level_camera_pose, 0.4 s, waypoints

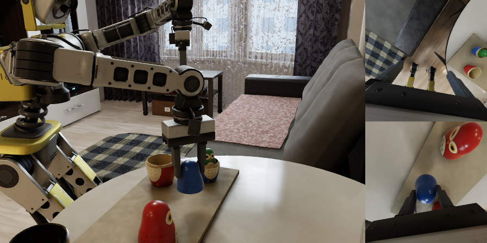R 6 350 699, 0 100 0, -93 0 -36, 48. L -2 180 1138, 0 100 0, -1 0 -100, 110. Base. Camera 458, -1 31 95, 100 3 0
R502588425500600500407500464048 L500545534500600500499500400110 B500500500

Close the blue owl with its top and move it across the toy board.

R504578432500600500462500408038 L500545535
